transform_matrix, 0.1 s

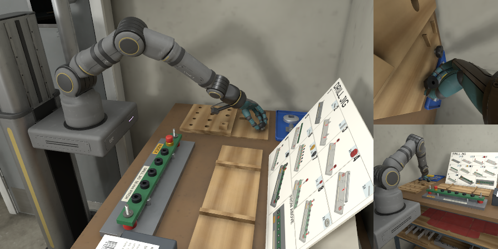R 656 156 27, 58 -26 -77, 41 91 1, 32, tips 13 15 105, 20 60 106, 5 59 106. Base. Camera 666 -793 534, -25 84 -48, 96 26 -4
matrix: -0.702 0.412 0.582 0.656 0.323 0.911 -0.255 0.156 -0.635 0.009 -0.772 0.027; gripper: 0.032; thumb: 0.013 0.015 0.105; index: 0.020 0.060 0.106; middle: 0.005 0.059 0.106
base: 0.000 0.000 0.000

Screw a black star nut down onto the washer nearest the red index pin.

matrix: -0.702 0.412 0.582 0.656 0.323 0.911 -0.256 0.156 -0.635 0.008 -0.772 0.027; gripper: 0.016; thumb: 0.014 0.027 0.103; index: 0.019 0.055 0.105; middle: 0.005 0.055 0.104
